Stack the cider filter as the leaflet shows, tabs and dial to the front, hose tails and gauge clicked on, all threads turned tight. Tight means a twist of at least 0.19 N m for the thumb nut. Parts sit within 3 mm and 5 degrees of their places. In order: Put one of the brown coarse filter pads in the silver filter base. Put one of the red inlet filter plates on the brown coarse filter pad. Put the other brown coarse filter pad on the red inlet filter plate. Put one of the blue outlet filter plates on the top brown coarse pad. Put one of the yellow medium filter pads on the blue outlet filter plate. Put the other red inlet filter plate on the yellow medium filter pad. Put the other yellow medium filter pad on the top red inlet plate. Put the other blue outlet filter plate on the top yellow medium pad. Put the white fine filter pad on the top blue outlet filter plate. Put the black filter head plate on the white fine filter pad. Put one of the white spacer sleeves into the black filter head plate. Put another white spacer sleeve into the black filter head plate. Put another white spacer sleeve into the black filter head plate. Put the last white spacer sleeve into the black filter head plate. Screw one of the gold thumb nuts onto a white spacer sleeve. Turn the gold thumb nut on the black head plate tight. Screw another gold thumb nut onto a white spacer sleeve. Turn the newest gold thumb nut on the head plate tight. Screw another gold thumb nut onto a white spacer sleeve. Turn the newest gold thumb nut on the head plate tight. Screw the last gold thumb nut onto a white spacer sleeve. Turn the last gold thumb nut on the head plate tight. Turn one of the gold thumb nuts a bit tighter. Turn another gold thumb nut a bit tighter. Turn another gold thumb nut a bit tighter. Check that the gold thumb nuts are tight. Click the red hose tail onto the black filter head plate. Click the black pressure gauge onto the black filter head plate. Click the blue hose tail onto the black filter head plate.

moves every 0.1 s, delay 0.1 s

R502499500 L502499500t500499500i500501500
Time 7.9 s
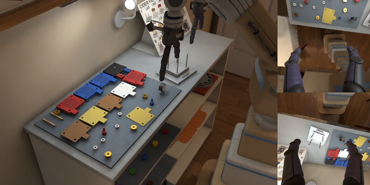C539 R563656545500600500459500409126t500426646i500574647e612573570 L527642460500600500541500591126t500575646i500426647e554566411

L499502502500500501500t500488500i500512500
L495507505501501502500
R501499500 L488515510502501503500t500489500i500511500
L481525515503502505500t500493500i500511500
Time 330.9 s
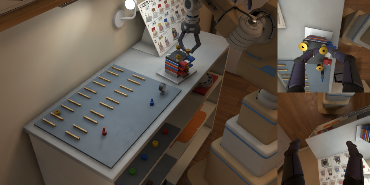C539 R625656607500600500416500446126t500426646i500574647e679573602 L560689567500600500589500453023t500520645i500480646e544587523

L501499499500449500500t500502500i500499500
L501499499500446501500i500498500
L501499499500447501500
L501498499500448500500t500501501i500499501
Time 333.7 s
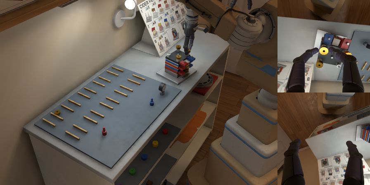C539 R625656607500600500416500445126t500426646i500574647e679573602 L560689567500600500456500410023t500519647i500480647e537598523

Lt500499500i500506500
Lt500498499i500502499
Lt500493497i500508497
Lt500488495i500514494
Lt500486495i500518493
L501498499501501500500
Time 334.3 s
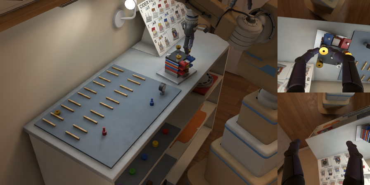C539 R625656607500600500416500446126t500426646i500574647e679573602 L560689567500600500456500410018t500518646i500483646e537598523

L501498499501506500500
L501498500500514500500
L501498500500529500500
L501498500500544500500e506492502
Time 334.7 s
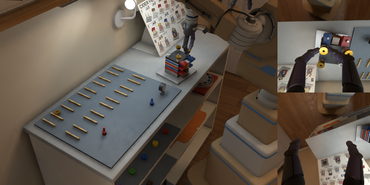C539 R625656607500600500416500445126t500426646i500574647e679573602 L560689567500600500442500418018t500517646i500483646e537597523

L501498499500551501500
L501498499500551501500
L501498500500553500500
L501498500500552500500e506492502
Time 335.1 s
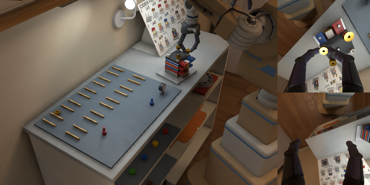C539 R625656607500600500416500446126t500426646i500574647e679573602 L560689567500600500402500479018t500517646i500483646e539594523

L501498499500553500500
L502498499500553500500
L502498500500552500500
L502498499500553500500
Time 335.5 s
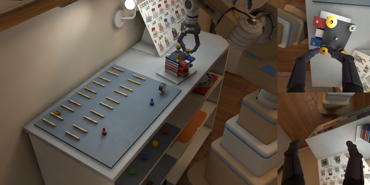C539 R625656607500600500416500445126t500426646i500574647e679573602 L560689567500600500422500563018t500517646i500483646e542590523

L501498499500553500500e500501501
L501498499500552500500
L502498499500551500500e501501501
L502498499500553500500e499504501
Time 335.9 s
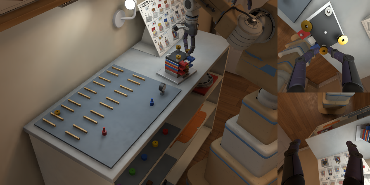C539 R625656607500600500416500445126t500426646i500574647e679573602 L560689567500600500480500598018t500517646i500483647e542589523

L501498499500552500500
L501498499500553500500e500501501
L502498499500552500500
L501498499500552500500e500502501
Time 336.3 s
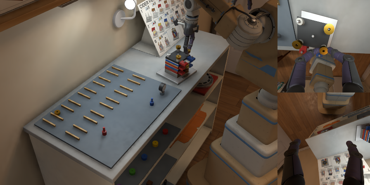C539 R625656607500600500416500445126t500426646i500574647e679573602 L560689567500600500556500583018t500517646i500483647e542590523

L501498499500551500500
L501498499500553500500e500500500
L501498499500552500500
L501498499500552500500
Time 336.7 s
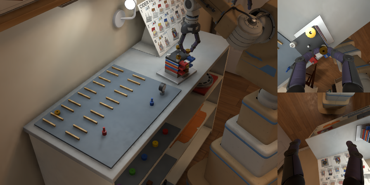C539 R625656607500600500416500446126t500426646i500574647e679573602 L560689567500600500598500519018t500517646i500483647e542589523

L501498499500552500500
L501498499500548500500
L501498499500531500500
hold
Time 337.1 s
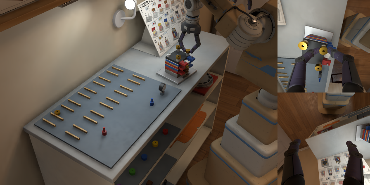C539 R625656607500600500416500445126t500426646i500574647e679573602 L560689567500600500585500447018t500517646i500483647e545586524

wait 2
Lt500494498i500509497
Lt500499500i500501500
L501498499500498500500t500502500i500498500
L500499499500493500500t500504500i500496500
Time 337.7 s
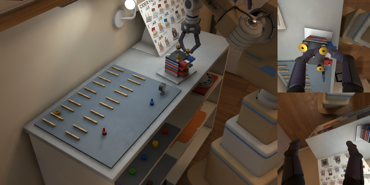C539 R625656607500600500416500445126t500426646i500574647e679573602 L560689567500600500585500447019t500517646i500482647e545586524

L500499499501475500500t500506499i500495499
L501499499501457500500
L501499499500449500500i500498500
L500499499500447500500
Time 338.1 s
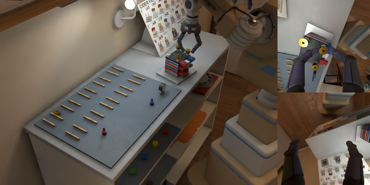C539 R625656607500600500416500445126t500426646i500574647e679573602 L560689567500600500598500479029t500523646i500477646e543588523

L501499499500446500500
L501499499500447500500t500499500
L501499499500447500500
L501499499500447500500
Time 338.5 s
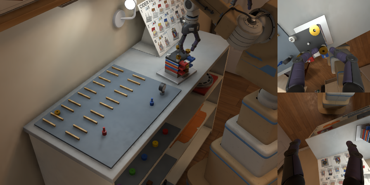C539 R625656607500600500416500445126t500426646i500574647e679573602 L560689567500600500583500556031t500524646i500477647e540592523

L500498499500448500500
L500499499500448500500
L501499499500447500500
L501499498500447500500e499507502
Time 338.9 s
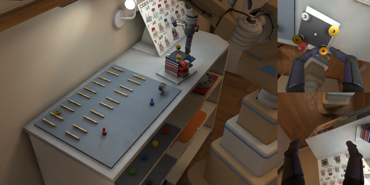C539 R625656607500600500416500445126t500426646i500574647e679573602 L560689567500600500518500598030t500523646i500477647e538597523

L501499499500448500500
L501499499500448500500e502500502
L501498499500448500500
L502498499500446500500e502500502
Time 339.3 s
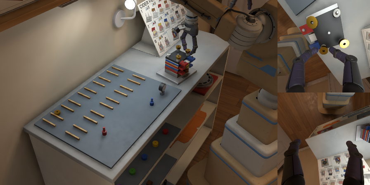C539 R625656607500600500416500445126t500426646i500574647e679573602 L560690567500600500443500582030t500523646i500477647e537599523

L501499499500448500500e502500502
L501498499500448500500e502501502
L501499499500447500500e502500502
L501499499500447500500
